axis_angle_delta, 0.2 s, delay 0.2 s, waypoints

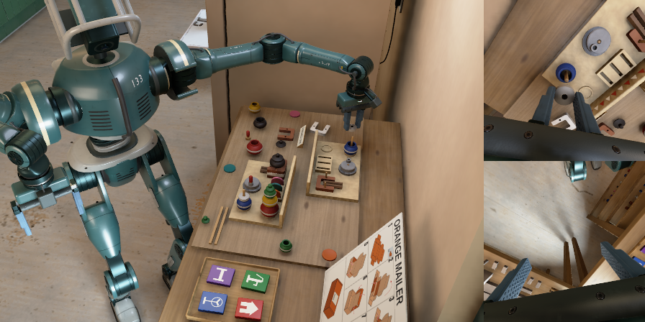R 392 -278 261, 0 0 -100, 0 100 0, 110. L 373 667 135, 1 0 -100, -26 -97 0, 30. Base. Camera 1287 -308 1088, -65 39 -65, 53 85 -2

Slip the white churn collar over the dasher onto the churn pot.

left position: 0.5 -0.2 -0.4; rotation: 0.36 0.43 -0.83 0.5; gripper: 2.5
base: 0.0 0.0 0.0
